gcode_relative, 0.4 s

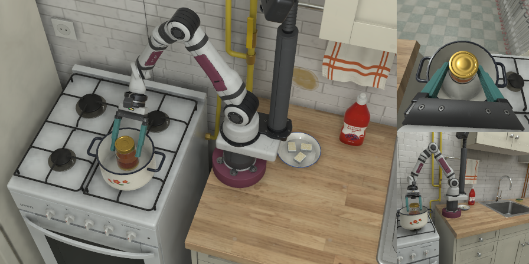R 130 -317 133, 71 0 -70, -1 -100 0, 69. Camera 1108 271 1670, -57 -21 -79, -30 95 -3

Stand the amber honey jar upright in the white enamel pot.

G91 G1 X0.0 Y1.0 Z-29.8 A0.0 B0.0 C0.0 S59.1
